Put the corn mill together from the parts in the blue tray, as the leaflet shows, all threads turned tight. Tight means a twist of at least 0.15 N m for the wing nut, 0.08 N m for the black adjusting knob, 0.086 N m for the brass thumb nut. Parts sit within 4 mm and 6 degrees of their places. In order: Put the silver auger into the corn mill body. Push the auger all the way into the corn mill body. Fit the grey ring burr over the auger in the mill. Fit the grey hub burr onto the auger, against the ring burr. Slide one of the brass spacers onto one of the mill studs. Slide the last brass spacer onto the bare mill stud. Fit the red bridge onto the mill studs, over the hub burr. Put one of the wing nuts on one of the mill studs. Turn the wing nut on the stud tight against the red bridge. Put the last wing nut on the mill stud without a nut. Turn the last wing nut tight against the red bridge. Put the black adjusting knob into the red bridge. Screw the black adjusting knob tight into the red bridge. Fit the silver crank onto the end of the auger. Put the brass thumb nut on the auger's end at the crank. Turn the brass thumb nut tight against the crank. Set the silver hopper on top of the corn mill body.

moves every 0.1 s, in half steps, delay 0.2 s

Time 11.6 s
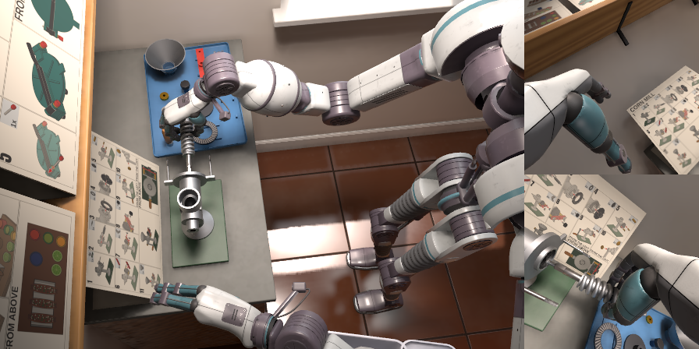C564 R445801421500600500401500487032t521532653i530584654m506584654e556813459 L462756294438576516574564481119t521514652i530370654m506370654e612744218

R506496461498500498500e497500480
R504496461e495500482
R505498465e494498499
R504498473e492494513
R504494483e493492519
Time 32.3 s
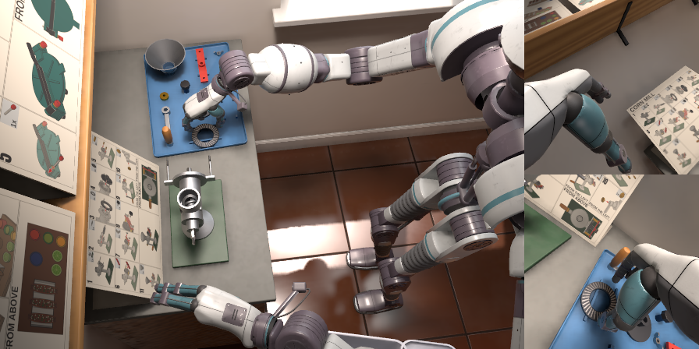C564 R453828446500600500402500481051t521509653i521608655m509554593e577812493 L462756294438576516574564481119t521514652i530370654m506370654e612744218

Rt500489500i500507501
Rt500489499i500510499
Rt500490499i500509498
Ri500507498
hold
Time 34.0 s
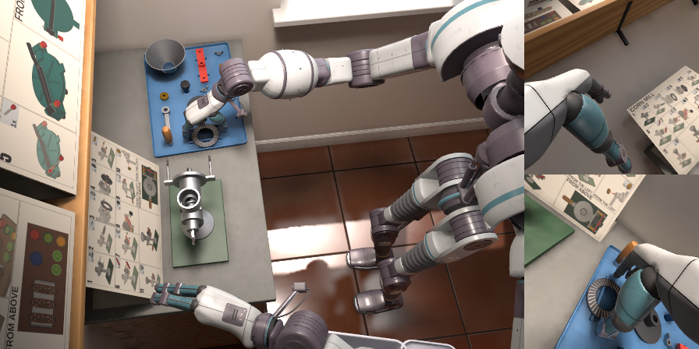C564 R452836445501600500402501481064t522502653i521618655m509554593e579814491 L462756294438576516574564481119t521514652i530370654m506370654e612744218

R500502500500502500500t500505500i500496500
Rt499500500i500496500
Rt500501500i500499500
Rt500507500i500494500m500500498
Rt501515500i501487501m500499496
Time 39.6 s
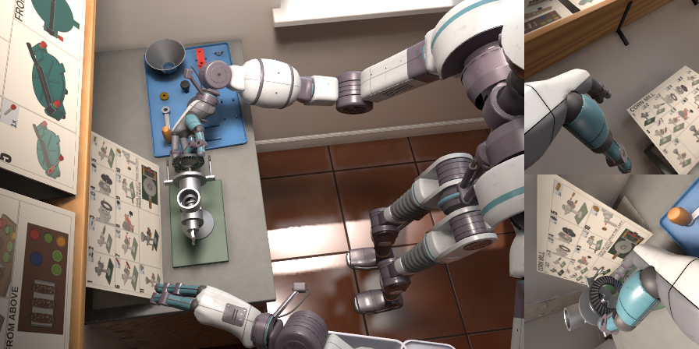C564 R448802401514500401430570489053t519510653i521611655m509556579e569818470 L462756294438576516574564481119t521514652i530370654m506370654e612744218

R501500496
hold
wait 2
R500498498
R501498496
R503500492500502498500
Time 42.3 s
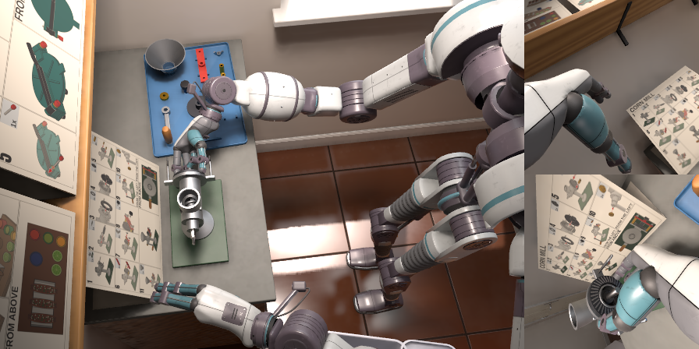C564 R449802391511498401430571490053t520510653i521611655m509556579e571821464 L462756294438576516574564481119t521514652i530370654m506370654e612744218

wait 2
Rt502516499i502484500
Rt501506500i501493500
Rt500499500i499500500
Ri500501500
hold
Rt500499500i500500501
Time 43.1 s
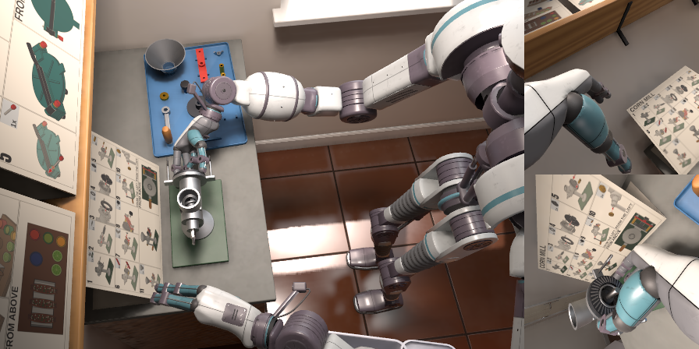C564 R449802391511498401430571491056t520508653i520613654m509556579e571821464 L462756294438576516574564481119t521514652i530370654m506370654e612744218

Rt500498500i500502500
Rt500493500i500505500m500499503
Rt501492500m500499507
Rt501495500m500500507
Ri501499500m500500508
R499500506i501498500m500500507
R498500516
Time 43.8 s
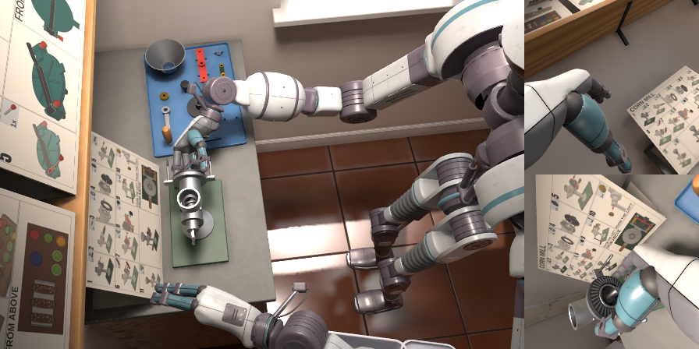C564 R449802391511498401430571491066t521500653i521618655m509555587e572821464 L462756294438576516574564481119t521514652i530370654m506370654e612744218

R496498531i500499500m500500503
R494500543
R494500541
R496500529
R498498514
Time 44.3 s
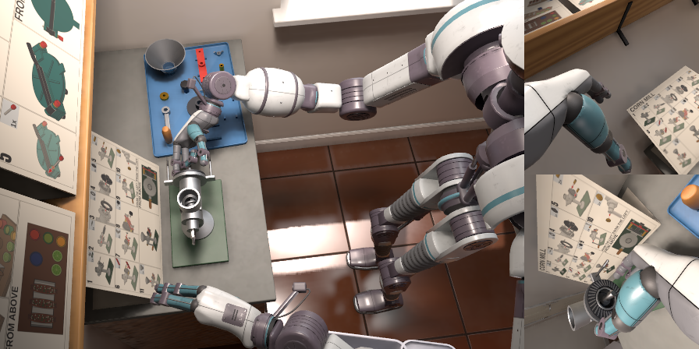C564 R448802398511498401430571491065t521500653i521616655m509555593e571820468 L462756294438576516574564481119t521514652i530370654m506370654e612744218

hold
R500500500
hold
R500500502t500502500
R499500506t500505500i500496500
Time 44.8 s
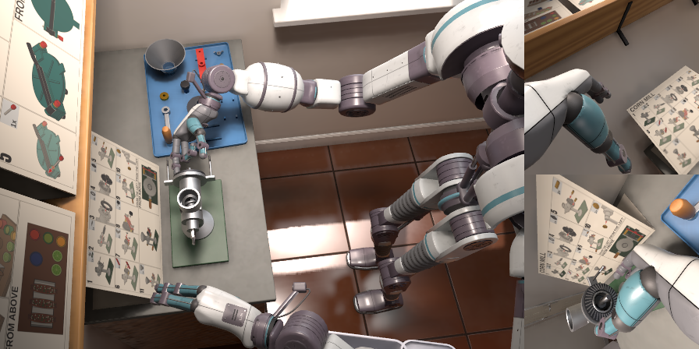C564 R448802401511498401430571491065t521500653i521616655m509555593e571819469 L462756294438576516574564481119t521514652i530370654m506370654e612744218

R498500514t500509500i500492500
R498500527502498502500t500510500i500490500
R496502541505498503500t500511500i500490500
R494506557509496507500t500511500i500490500
R494510572515492508500t500510500i500490500
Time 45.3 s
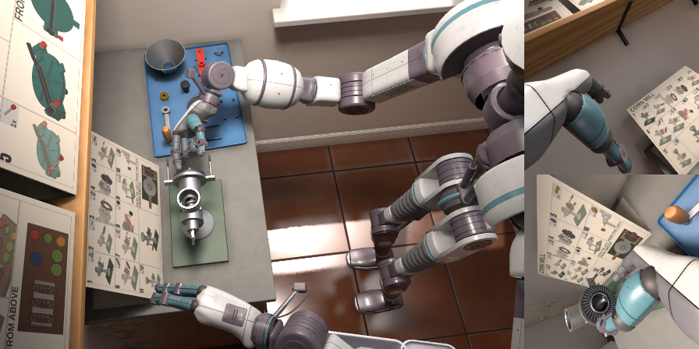C564 R447802407512500401429570492045t521513653i521604655m509555593e571818472 L462756294438576516574565481119t521514652i530370654m506370654e612744218

R495508578522490511500t500501500i500497500
R493510576524488515500
R496510569529486518500t500501500i500497500
R497510565531486518500t500504500
R498508559531486518500
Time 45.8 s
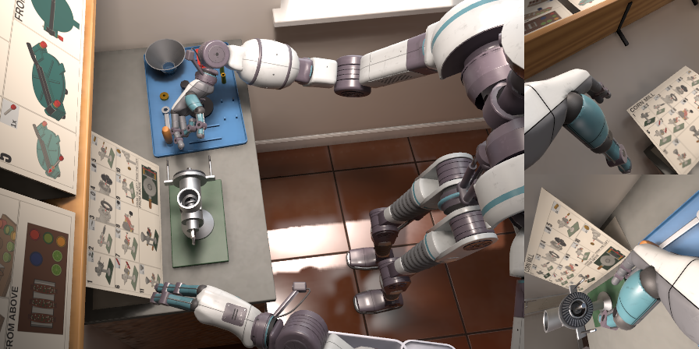C564 R446806425520520404422563497038t521517653i521598655m509555593e568811485 L462756294438576516574564481119t521514652i530370654m506370654e612744218

R498508553531484518500t501506499i501493499m500500499
R497508549531484518500t500499500i500499500m499500500
R497508547531486518500t499500500
R498506545529486518500m500500501
R500504540529486518500
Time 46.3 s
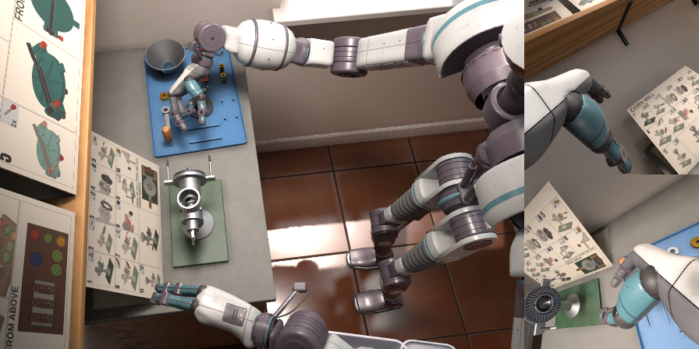C564 R446809439526549417413549502031t522522653i522593655m508555593e565803497 L462756294438576516574564481119t521514652i530370654m506370654e612744218

R500504540531486518500
R499506536531486518500
R499506536531484518500
R501506534531484518500
R501504536529486520500
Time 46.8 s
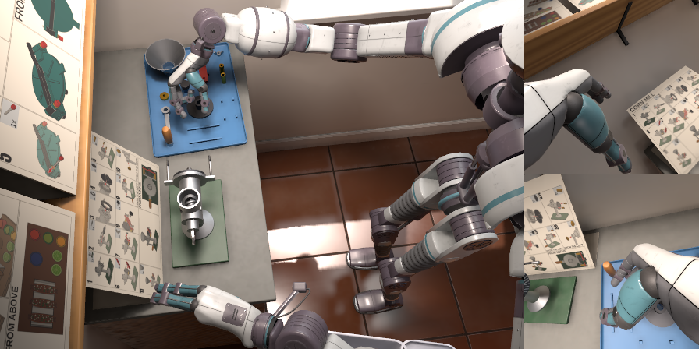C564 R446812452525576440405532500032t521522653i522594655m509554593e565797505 L462756294438576516574564481119t521514652i530370654m506370654e612744218

R501506534529486518500
R501506532531486518500
R500506530531486518500
R502510528529486518500
R502514526529486518500
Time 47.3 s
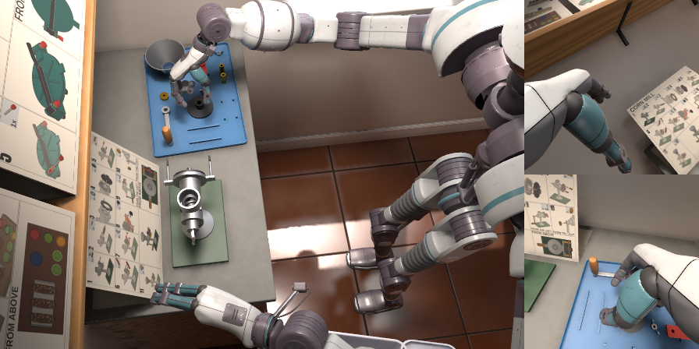C564 R446815461517592466401516495032t521522653i522594655m509554593e568792512 L462756294438576516574564481119t521514652i530370654m506370654e612744218

R504516526531486518500
R503518524529486518500
R502522526527486516500
R502528526522488513500
R502526526518492510500
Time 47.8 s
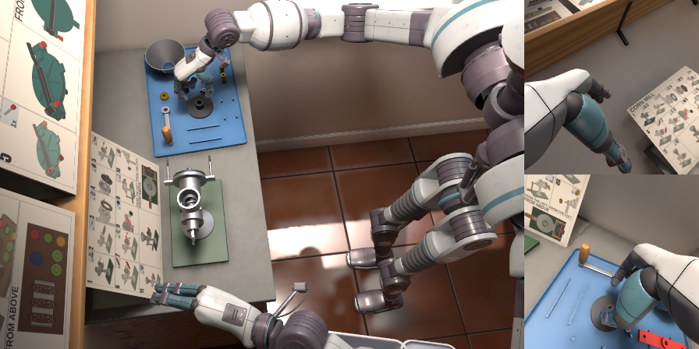C564 R446819468506599490401504486032t521522653i522594655m509554593e573790518 L462756294438576516574565481119t521514652i530370654m506370654e612744218

R501522524511494508500
R501518518507496505500
R500516516
hold
hold
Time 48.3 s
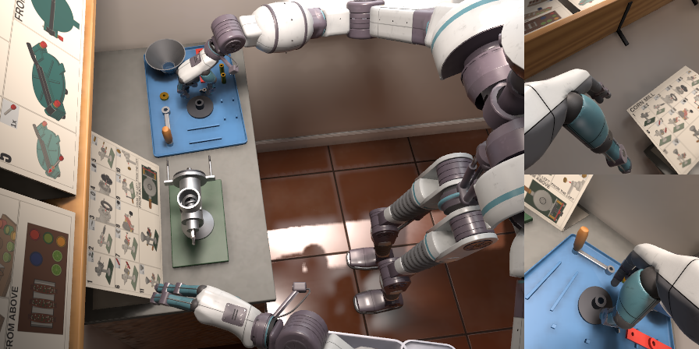C564 R446825474500600500402500481032t521522653i522594655m509554593e576790521 L462756294438576516574564481119t521514652i530370654m506370654e612744218

R500500500
hold
Rt500501500i500498500
R500504500t500505500i500495500
R500510498i500495500
R499518494t501504500i501494500
R501524492t501503500i501494500
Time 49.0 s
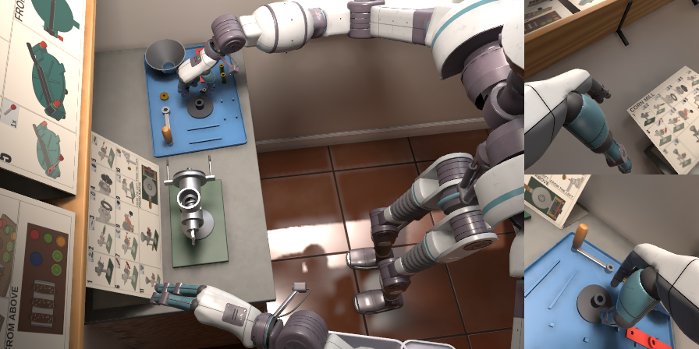C564 R446826475500600500402500481026t521525653i522590655m509554593e577790520 L462756294438576516574564481119t521514652i530370654m506370654e612744218

R501530492t500503500i500495500
R501532494t500503500i501495500
R500528498t500503500i501495500
R500524500t500504500i501495500
R500518502t500504500i500495500
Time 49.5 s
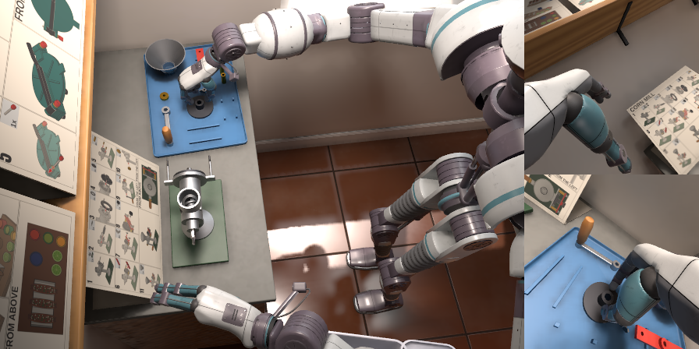C564 R446834473500600500402500481017t522530653i524581655m509555593e578793518 L462756294438576516574564481119t521514652i530370654m506370654e612744218

R500514500t500504500i499500500
Rt500504500
Rt500504500
Rt500501500i501496499
Rt500509498i502487497m500500497
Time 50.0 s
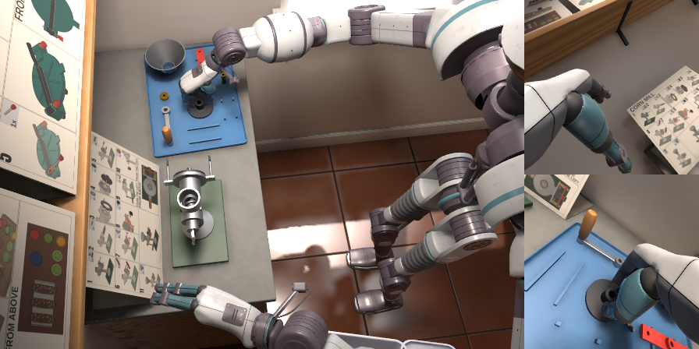C564 R446836473500600500402500481012t522535653i523581655m509555593e578793518 L462756294438576516574564481119t521514652i530370654m506370654e612744218

R500500500t501512497i503484496m500499496
Rt501511497i502487496m500499496
Rt501513497i502486496m500500496
Rm500500496
Rt501514496i502485496m500500496
Rt501515496i502484495m500500496
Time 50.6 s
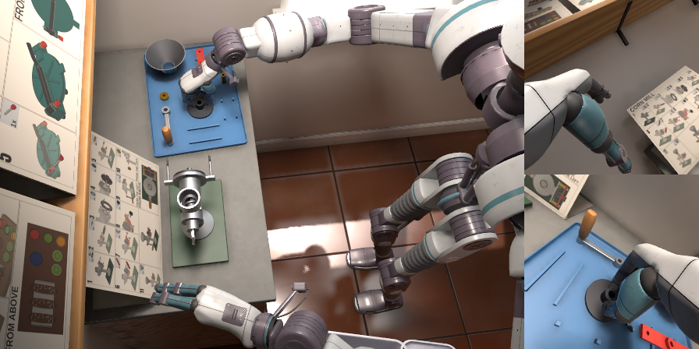C564 R446836473500600500402500481010t522536653i523578655m509554587e578793518 L462756294438576516574564481119t521514652i530370654m506370654e612744218

Rt502515496i503483495m500500496
Rt502516496m500500496
Ri503482495m500500496
Rt501514496i502485495
Rt501506498i501494498m500500501
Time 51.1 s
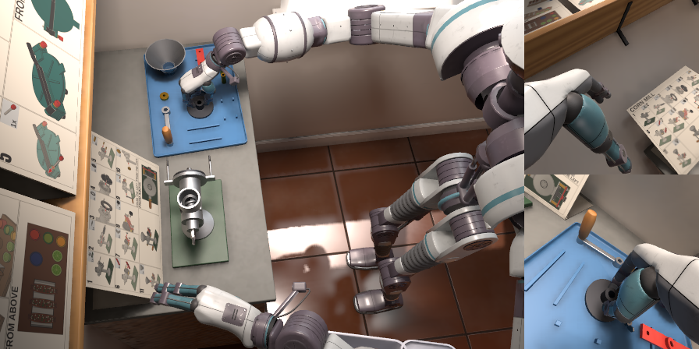C564 R446836473500600500402500481009t522536653i524578655m509554580e578793518 L462756294438576516574564481119t521514652i530370654m506370654e612744218

Rt500499500i500501500
Rm500500502
hold
Rt500499500i500501500
Rt500498500i500502500
Rt501497500i500502500
hold
Rt500499500i499502500m500501504
Rt500501500m500500508
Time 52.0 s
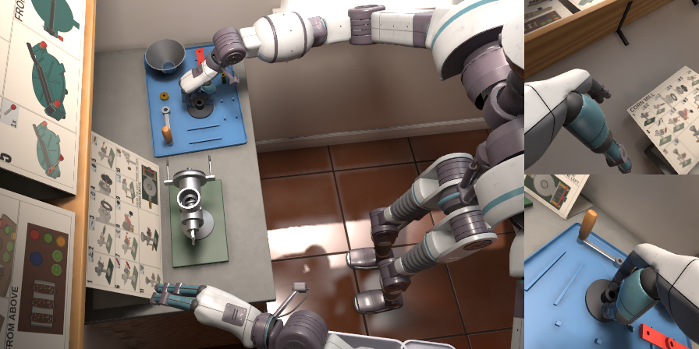C564 R446836473500600500402500481016t522532653i523582655m509554582e578793518 L462756294438576516574564481119t521514652i530370654m506370654e612744218

R500500498m500500503
R501500496m500500503
R501500496m500500503
Rm500500503
Rm500500503
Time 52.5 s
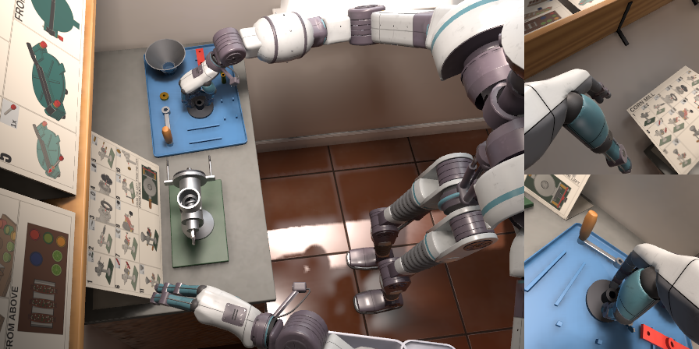C564 R446836473500600500402500481016t522532653i523584655m509554589e578794518 L462756294438576516574564481119t521514652i530370654m506370654e612744218

Rm500500503
Ri500497500
Rt500504500i501494500
Ri501493500
Rt499504500i501493500
Rt500506498i501491497m500500499
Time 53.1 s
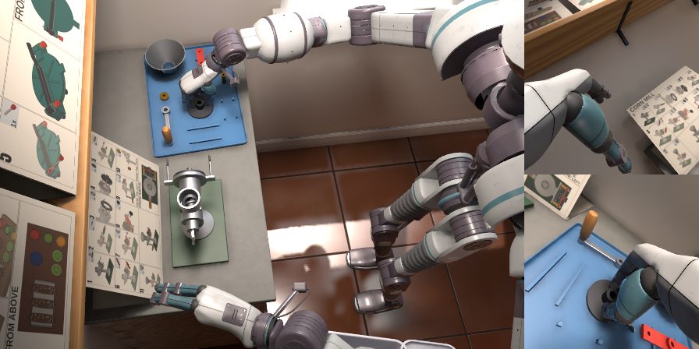C564 R446836473500600500402500481012t522534653i523580655m509554593e578794518 L462756294438576516574564481119t521514652i530370654m506370654e612744218

Rt501517495i503482493m500500496
Rt503526492i505474490
Rt503526492m500500496
Ri504474491m500500496
Rm500500496
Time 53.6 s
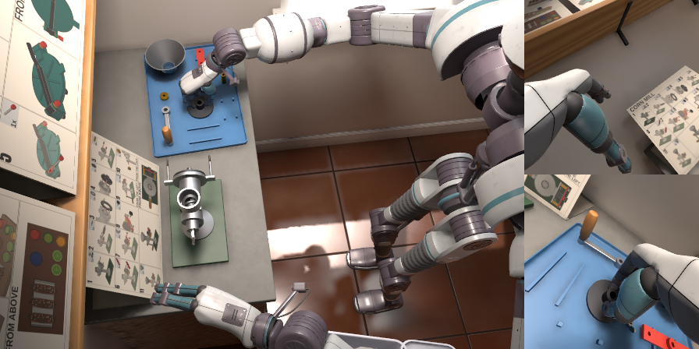C564 R446836473500600500402500481009t522536653i525578655m509554589e578794518 L462756294438576516574564481119t521514652i530370654m506370654e612744218

Rm500500496
hold
R500494500m500500496
R500488500498500500500
R500480500494500499500m500501497
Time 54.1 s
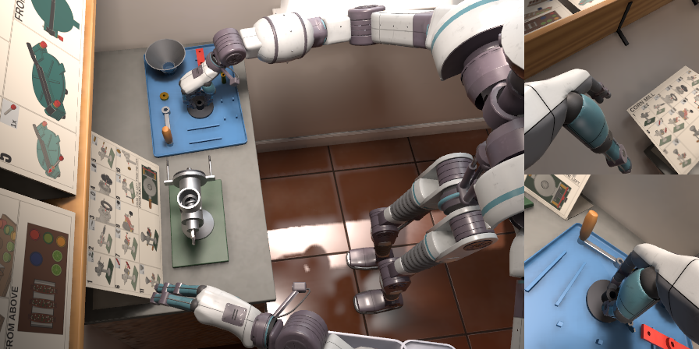C564 R446836473500600500402500481009t522536653i525577655m509554583e578794518 L462756294438576516574564481119t521514652i530370654m506370654e612744218

R500474502488498500500
R499468504482498499500
R501468506475498498500
R499470506467498499500
R499474504463498497500
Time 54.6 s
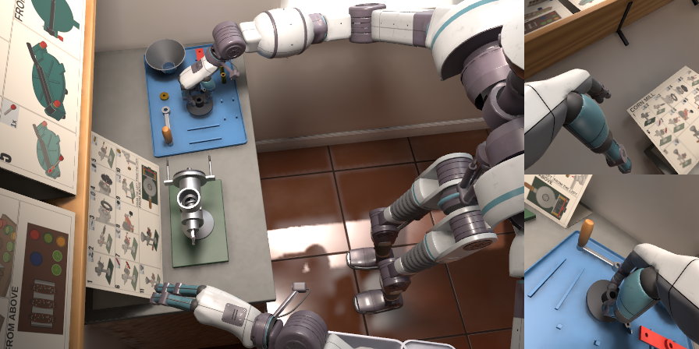C564 R446830472501599490402499480010t522536653i525577655m509555580e579792519 L462756294438576516574564481119t521514652i530370654m506370654e612744218

R500478500461498496500t505526491m500501499
R499476496463496493500
R499478490462494491500
R496476484462494489500
R497478478464496487500
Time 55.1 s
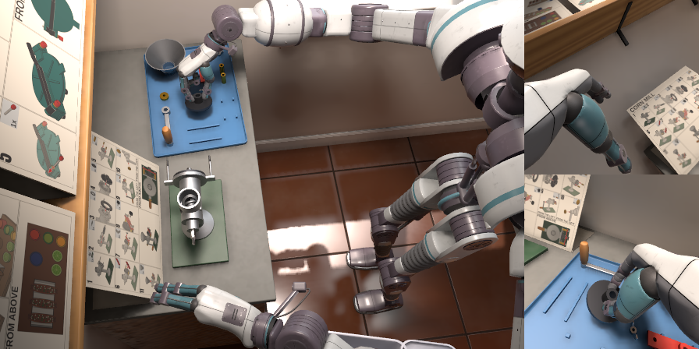C564 R446823471506589455403496478010t522537653i525578655m509556579e578793518 L462756294438576516574564481119t521514652i530370654m506370654e612744218

R496476474465496485500
R498474472467496483500
R497472468467496481500
R497472464471496478500
R496476460472496474500
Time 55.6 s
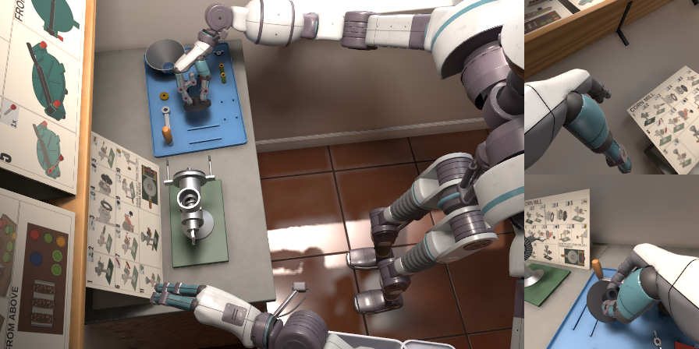C564 R445816463520569430403502474010t522537653i525578655m509556579e572796511 L462756294438576516574564481119t521514652i530370654m506370654e612744218

R496480458476500471500
R496482456477502469500
R497486454481504466500
R497486452485506466500
R499490452487508466500t506524492i503474490
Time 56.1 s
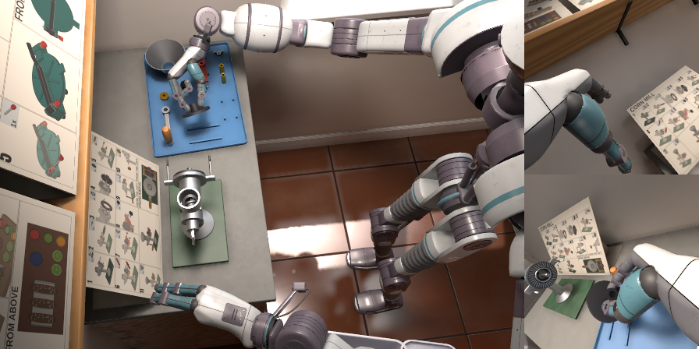C564 R445810452534547419406519472010t522537653i525578655m509556579e563796505 L462756294438577516574564481119t521514652i530370654m506370654e612744218

R499490454489510465500
R499490454491512465500
R501492451491512465500
R501492453491514465500
R501490453493516465500
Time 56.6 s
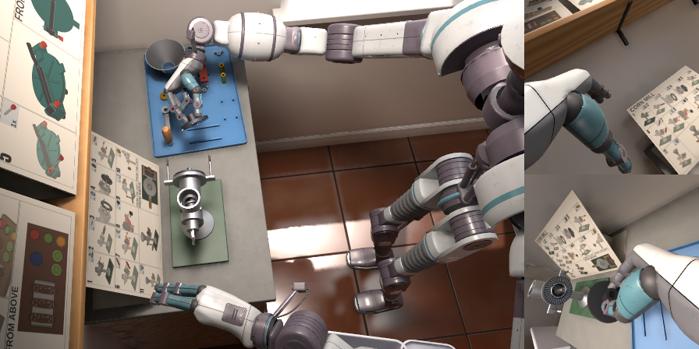C564 R445807439539526412414545476010t523537653i524578655m509556579e560797500 L462756294438576516574564481119t521514652i530370654m506370654e612744218

R502490455493516467500
R504490455493516467500
R504492455495518466500
R504490455497520468500
R506492455498520470500
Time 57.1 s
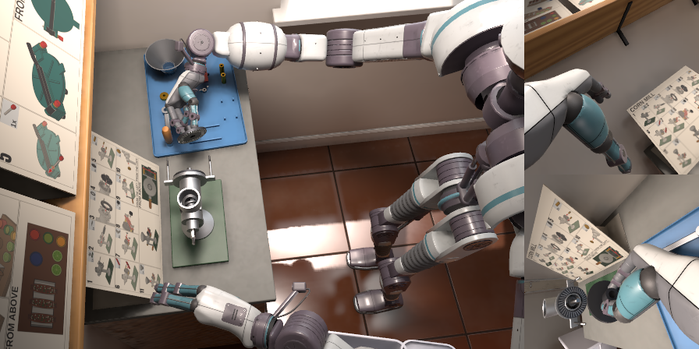C564 R445804427531509405429569483010t524537653i524578655m509556579e561799498 L462756294438576516574564481119t521514652i530370654m506370654e612744218

R507492452496518472500
R507496450497516476500
R507496449497512482500
R507498452498508488500
R508498458499504492500
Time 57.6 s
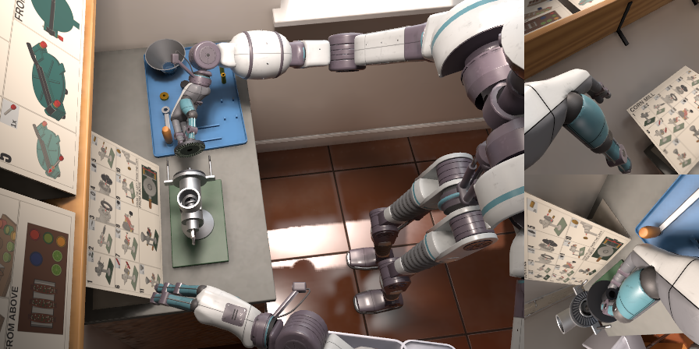C564 R446802414517501401447584492010t524537653i524578655m509556579e563802496 L462756294438576516574564481119t521514652i530370654m506370654e612744218

R506498469
R503498477t502524492
hold
hold
R500498500
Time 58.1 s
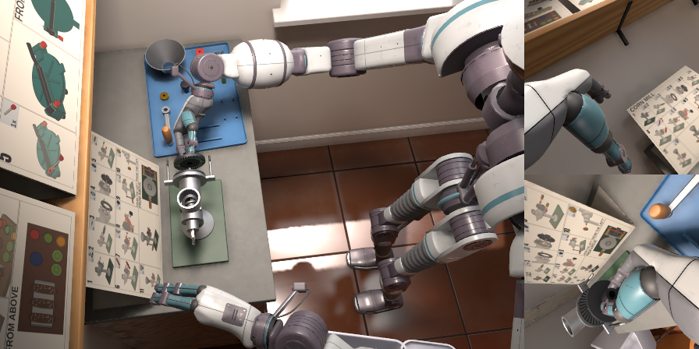C564 R447802405514500401451587493010t524537653i524578655m509556579e563804493 L462756294438576516574564481119t521514652i530370654m506370654e612744218

hold
R502498500498502500500
R502498500498504500500
R501498496498506498500
R503498493496510499500
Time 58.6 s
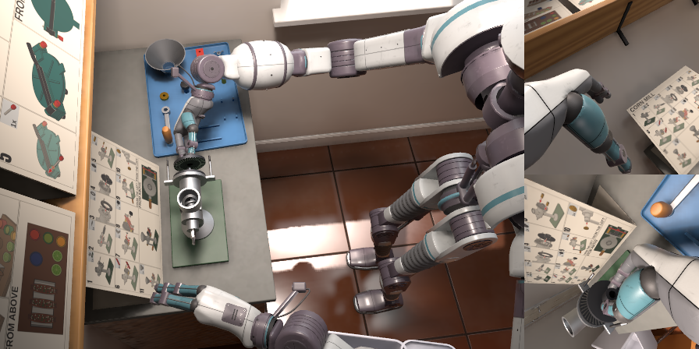C564 R447802405512499401450587493010t524537653i524578655m509556579e563804493 L462756294438576516574564481119t521514652i530370654m506370654e612744218

R505498491494514499500
R504500489494512499500
R502496488496506501500
R502498488
R503500490
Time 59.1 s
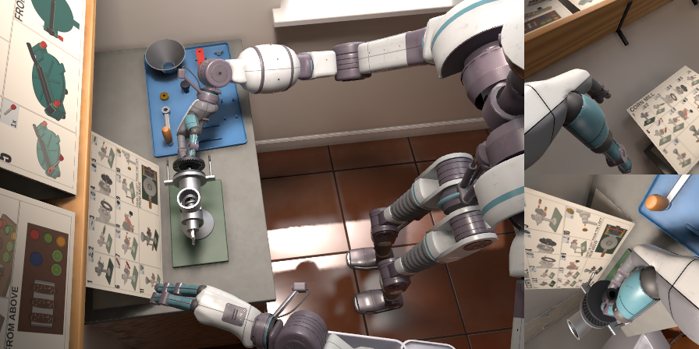C564 R448802403504496400450587494010t524537653i524578655m509556579e567807492 L462756294438576516574565481119t521514652i530370654m506370654e612744218

R503500490
R503498490
R503496490
R501496490
R502498488
